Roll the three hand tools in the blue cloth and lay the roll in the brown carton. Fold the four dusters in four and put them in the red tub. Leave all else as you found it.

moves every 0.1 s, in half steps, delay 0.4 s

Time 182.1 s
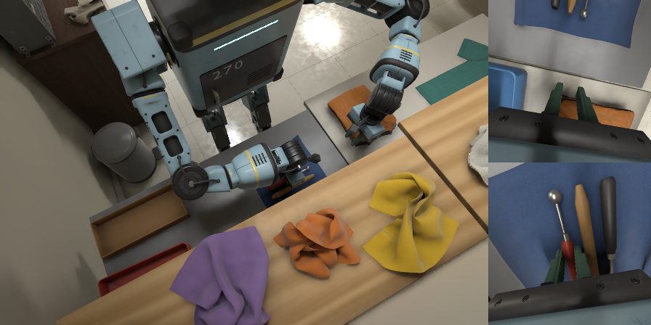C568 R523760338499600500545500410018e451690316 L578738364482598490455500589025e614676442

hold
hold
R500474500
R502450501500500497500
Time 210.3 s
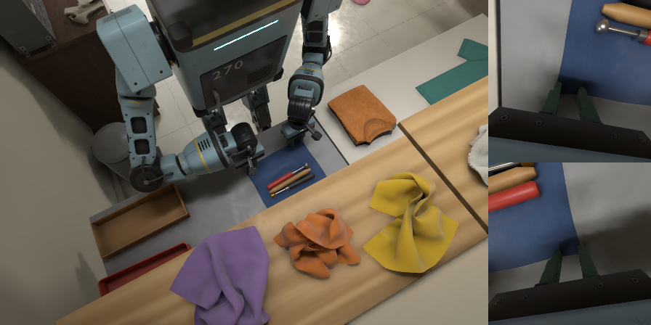C568 R490760351504600493411500455030e414707330 L534760374504600492411500455030e555722451

R500506500500500500496 L498506499502500501496
R504504501 L497504497
R506504502500500500496 L494504498500500500496
R506504502500500500496 L493504496500500500496
R506504502499500502496 L493504496
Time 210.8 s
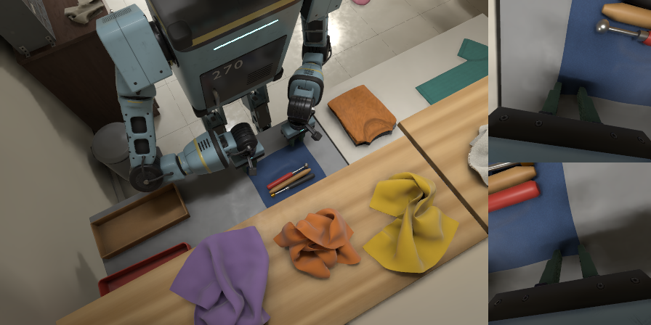C568 R490760351504600493411500455030e414707330 L534760374504600492411500455030e555722451

R506504502499500502496 L493504496500500500496
R506504502500500500496 L493504496
R506504502500500500496 L493504496500500500496
R505504504500500500496
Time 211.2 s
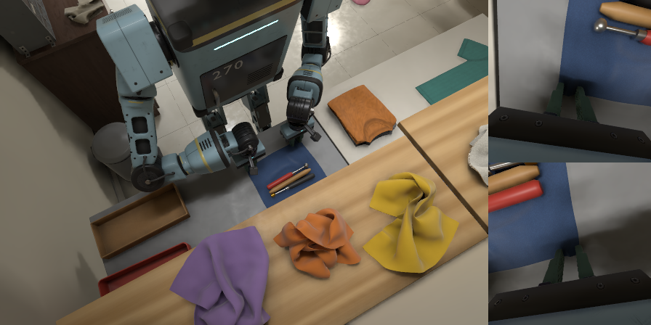C568 R491760351504600493411500455022e415707330 L533760374504600493411500455022e554722450

R503504503500500500496 L498504499499500502496
R500504500500500500497
R500504500500500500497 L500504500500500500497
hold
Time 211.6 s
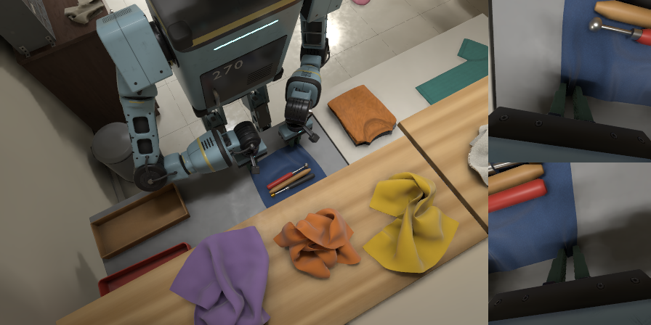C568 R492760352503600493411500455014e417708330 L532760373504600493411500455014e553722449

R498506499500500500497 L498504499500500500497
hold
hold
hold
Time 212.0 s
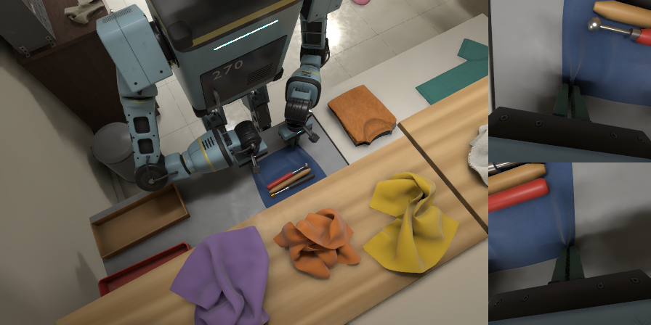C568 R492760352504600493411500455003e417708331 L532760373503600493411500455007e553722449

R500490494503500503500 L502490494503500503500
R503476490506500502505 L506476490506500502505
R507468485507500504500 L509468484506500502500
R507470485507500504500 L509468484507500504500
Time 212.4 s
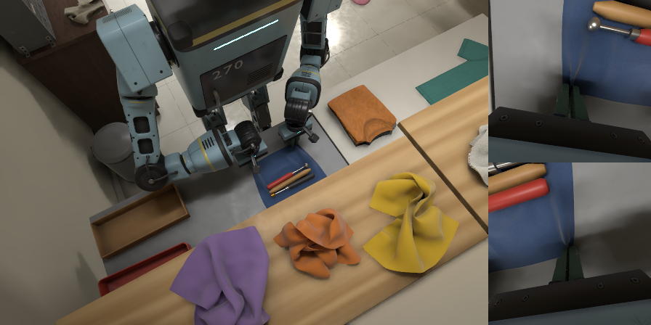C568 R493760352504600493411500455002e417708331 L532760373504600493411500455006e553722449

R507470485506500505500 L508468481507500504500e513500456
R507470482506500505500 L510470479507500504500e573484441
R510472479507502504500 L511472481507500504500e601470436
R512474479507502504500 L514474480509500505500e588466438
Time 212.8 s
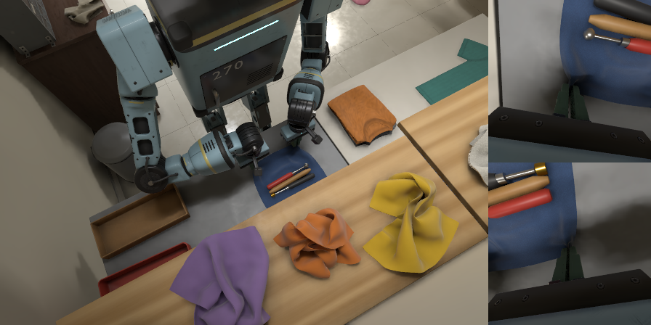C568 R493755350502600497411500455002e418707329 L533755370502600496411500455006e553723445

R511474478507500504500 L512474479509500505500e566468443
R512474476507498504500e518476473 L512474476509500505500e551470449
R513478475507500504500e520466464 L513478475509500505500e536472454
R515484473509500505500e518472473 L515484473509500505500e526476459
